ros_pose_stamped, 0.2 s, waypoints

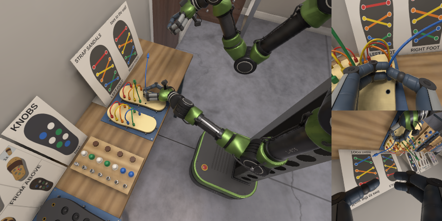R 591 -148 1087, 52 62 -59, -53 77 35, 27, tips 0 -22 129, 12 22 130, -12 21 130. L 632 51 872, 99 5 -16, 2 -98 -22, 0, tips 0 8 129, 12 -4 131, -12 -7 131. Base. Camera 359 503 1586, 16 -46 -87, -93 -37 3
right_pose: {position: {x: 0.5908, y: -0.1478, z: 1.0874}, orientation: {x: -0.188, y: 0.872, z: 0.279, w: 0.356}}
right_gripper: {position: 0.0267}
right_thumb: {thumb_x: 0.0000, thumb_y: -0.0223, thumb_z: 0.1292}
right_index: {index_x: 0.0115, index_y: 0.0216, index_z: 0.1304}
right_middle: {middle_x: -0.0115, middle_y: 0.0212, middle_z: 0.1304}
left_pose: {position: {x: 0.6317, y: 0.0510, z: 0.8720}, orientation: {x: -0.758, y: 0.066, z: -0.643, w: 0.090}}
left_gripper: {position: 0.0000}
left_thumb: {thumb_x: 0.0000, thumb_y: 0.0085, thumb_z: 0.1291}
left_index: {index_x: 0.0115, index_y: -0.0039, index_z: 0.1306}
left_middle: {middle_x: -0.0115, middle_y: -0.0069, middle_z: 0.1308}
base: {forward: 0.0000, left: 0.0000, turn_left: 0.000}

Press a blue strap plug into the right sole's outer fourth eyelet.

right_pose: {position: {x: 0.5911, y: -0.1481, z: 1.0872}, orientation: {x: -0.185, y: 0.872, z: 0.283, w: 0.355}}
right_gripper: {position: 0.0276}
right_thumb: {thumb_x: 0.0000, thumb_y: -0.0218, thumb_z: 0.1292}
right_index: {index_x: 0.0115, index_y: 0.0212, index_z: 0.1305}
right_middle: {middle_x: -0.0115, middle_y: 0.0210, middle_z: 0.1301}
left_pose: {position: {x: 0.6315, y: 0.0510, z: 0.8660}, orientation: {x: -0.761, y: 0.067, z: -0.639, w: 0.087}}
left_gripper: {position: 0.0006}
left_thumb: {thumb_x: 0.0000, thumb_y: 0.0032, thumb_z: 0.1257}
left_index: {index_x: 0.0115, index_y: 0.0010, index_z: 0.1278}
left_middle: {middle_x: -0.0115, middle_y: -0.0007, middle_z: 0.1276}
base: {forward: 0.0002, left: 0.0003, turn_left: 0.000}
